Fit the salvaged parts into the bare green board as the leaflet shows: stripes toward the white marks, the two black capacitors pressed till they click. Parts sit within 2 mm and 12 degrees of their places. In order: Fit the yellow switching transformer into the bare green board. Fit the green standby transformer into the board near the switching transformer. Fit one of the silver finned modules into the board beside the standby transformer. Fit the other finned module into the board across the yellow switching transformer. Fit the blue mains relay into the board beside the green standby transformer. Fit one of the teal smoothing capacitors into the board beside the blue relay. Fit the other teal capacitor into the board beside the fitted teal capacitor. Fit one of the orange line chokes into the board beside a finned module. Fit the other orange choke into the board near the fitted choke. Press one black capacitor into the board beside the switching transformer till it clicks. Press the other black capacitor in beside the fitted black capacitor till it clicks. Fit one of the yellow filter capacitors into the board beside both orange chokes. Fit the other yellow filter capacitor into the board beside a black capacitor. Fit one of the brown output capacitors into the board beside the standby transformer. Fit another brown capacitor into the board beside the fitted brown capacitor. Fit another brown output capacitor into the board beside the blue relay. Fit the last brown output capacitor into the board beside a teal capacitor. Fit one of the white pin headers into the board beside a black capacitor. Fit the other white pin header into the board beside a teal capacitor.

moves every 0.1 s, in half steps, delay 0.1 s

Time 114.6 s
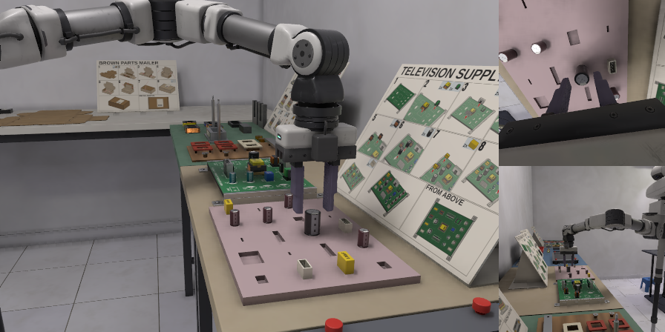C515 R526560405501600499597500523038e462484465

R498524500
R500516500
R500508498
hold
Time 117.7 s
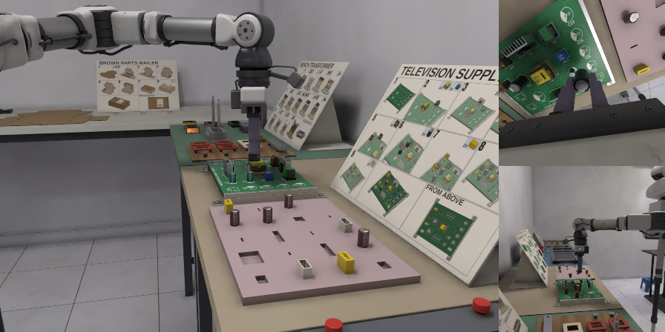C515 R501548467502600498478499402023e413488495

R457502605502610500500
R463502592500606500500
R470502575500594500500
R476506558500578498500
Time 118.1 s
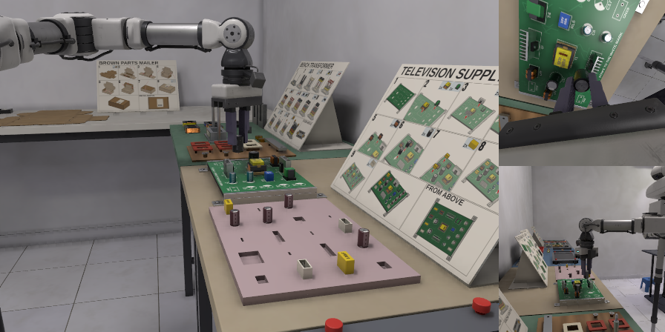C515 R493548487501600498418500443023e402491496

R485520538500556498500
R491536523500538500500
R495544511502520500500
R497542503502508500500
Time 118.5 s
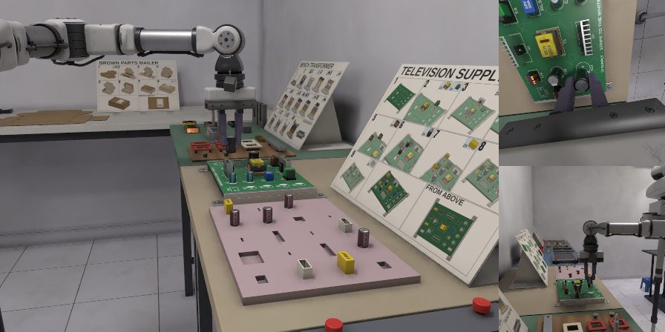C515 R490553494502600498403501476023e400495497

R498530500e502520500
R500516500e502516500
hold
hold
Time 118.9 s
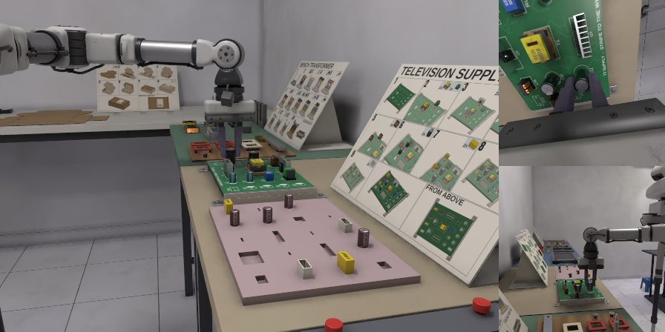C515 R490558495502600499403501477023e400497497

hold
hold
hold
R500500500500496500500
R500500500500490500500
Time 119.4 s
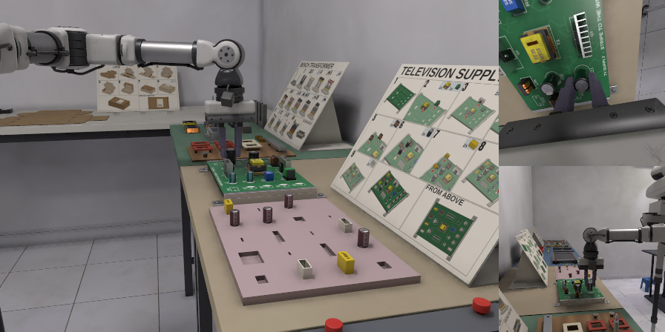C515 R490558495502600499403501477023e400498497

R500500500500480500500
R500500500500470500500
R498500500498468500500
R498502500498470500500
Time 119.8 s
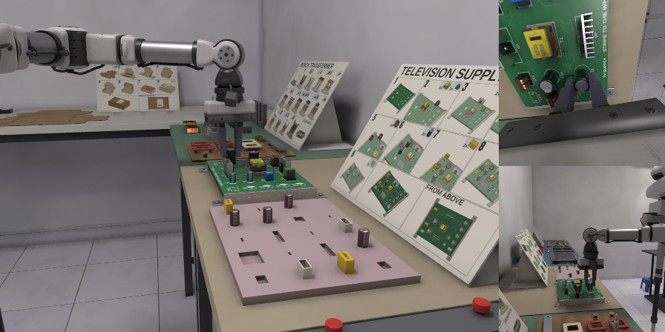C515 R490558495502600499407501462023e400497497

R500500500500480500500
R500500500500488500500
hold
hold
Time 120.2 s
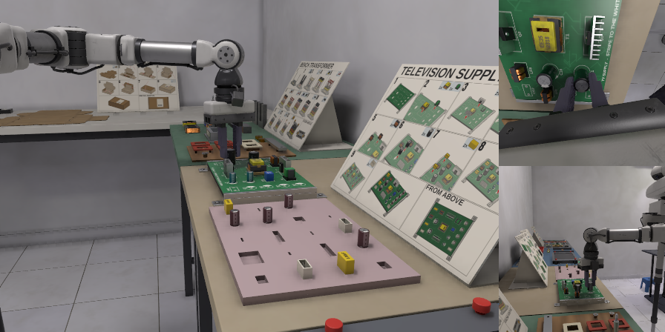C515 R490558495502600499413501450023e399498497

hold
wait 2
R500504500502500500500
R500506500
R500508500
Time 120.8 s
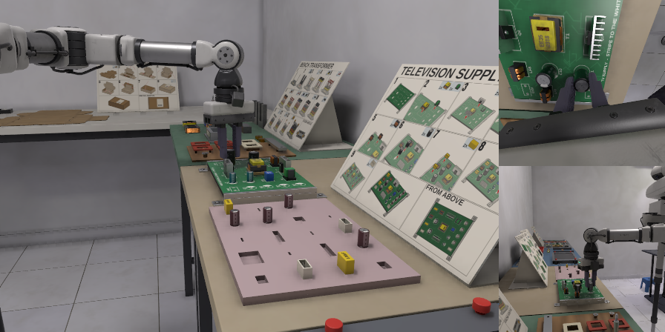C515 R490559495502600499413501450023e399498497

R500508500
R500510500
R500510500
hold
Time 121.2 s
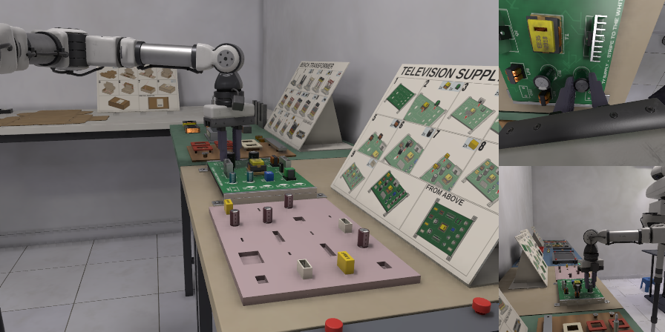C515 R490560495502600499413501450023e399498497

hold
R500512500500500502500
R500516500
R500520500
R500524500
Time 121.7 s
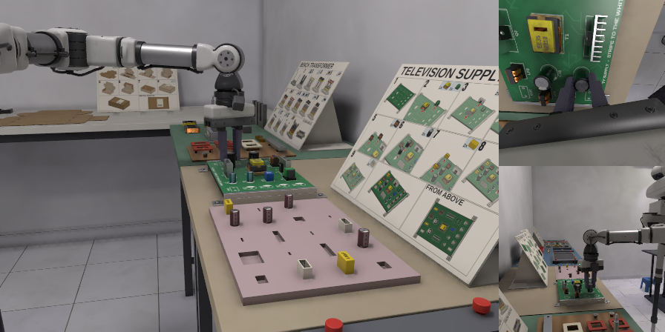C515 R490561495501600499413501450023e400498497

R500524498
R500522498
R500514500
R500506500
